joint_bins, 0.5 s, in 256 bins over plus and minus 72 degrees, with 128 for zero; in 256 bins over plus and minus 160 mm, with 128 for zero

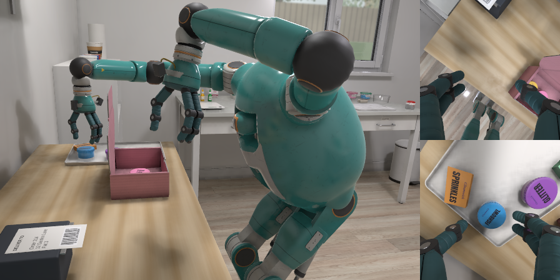R joints 105 59 -64 69 -92 94 79, 637 -260 74, 0 1 -100, -70 72 0, 71, tips 0 -45 145, 12 44 146, -12 44 147. L joints 120 90 -62 126 -79 99 5, 446 263 221, 25 9 -96, 50 -86 5, 81, tips 0 50 146, 12 -49 147, -12 -49 147. Torso joints 366. Base. Camera 595 982 402, -31 -91 -27, -95 31 4

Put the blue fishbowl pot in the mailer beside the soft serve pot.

122 128 127 131 126 122 130 146 128 128 128 128 128 128 128 128 128 128 128 128 128 128 128 128 164 128 128 128 128 128 128 128 128 128 128 128 128 128
